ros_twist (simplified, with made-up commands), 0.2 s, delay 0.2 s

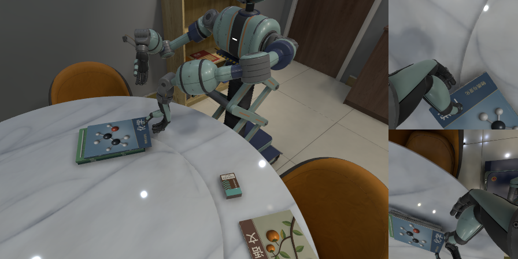R 572 -191 126, 64 73 -24, -16 -18 -97, 41, tips 15 19 124, 21 75 125, 4 75 125, -12 75 121. L 660 72 53, 74 -33 -59, 54 -24 81, 44, tips 15 -18 124, 21 -79 125, 4 -75 125, -12 -76 121. Camera 944 739 716, -44 -57 -70, -79 61 0

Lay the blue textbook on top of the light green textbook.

right_twist: {linear: {x: 0.000, y: 0.000, z: 0.000}, angular: {x: 0.00, y: 0.00, z: 0.00}}
right_gripper: {position: 0.041}
right_thumb: {thumb_x: 0.000, thumb_y: 0.000, thumb_z: 0.000}
right_index: {index_x: 0.000, index_y: 0.000, index_z: 0.000}
right_middle: {middle_x: 0.000, middle_y: 0.000, middle_z: 0.000}
right_ring: {ring_x: 0.000, ring_y: 0.000, ring_z: 0.000}
left_twist: {linear: {x: 0.057, y: -0.021, z: -0.001}, angular: {x: 0.00, y: 0.00, z: 0.02}}
left_gripper: {position: 0.042}
left_thumb: {thumb_x: 0.000, thumb_y: 0.000, thumb_z: 0.000}
left_index: {index_x: 0.000, index_y: 0.007, index_z: 0.000}
left_middle: {middle_x: 0.000, middle_y: 0.000, middle_z: 0.000}
left_ring: {ring_x: 0.000, ring_y: 0.000, ring_z: 0.000}
